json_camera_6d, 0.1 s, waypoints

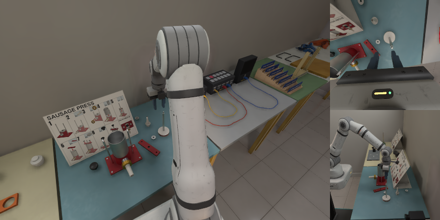R -31 -21 823, 0 75 66, 92 -25 29, 36. Base. Camera 775, 0 -74 -67
{"arm": {"position": [-0.031, -0.021, 0.823], "rotation": [-0.387, -0.612, 0.690, 0.922, -0.253, 0.293], "gripper": 0.036}, "base": [0.000, 0.000, 0.000]}

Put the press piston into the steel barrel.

{"arm": {"position": [-0.016, -0.029, 0.835], "rotation": [-0.435, -0.603, 0.668, 0.900, -0.288, 0.326], "gripper": 0.036}, "base": [0.000, 0.000, -0.001]}
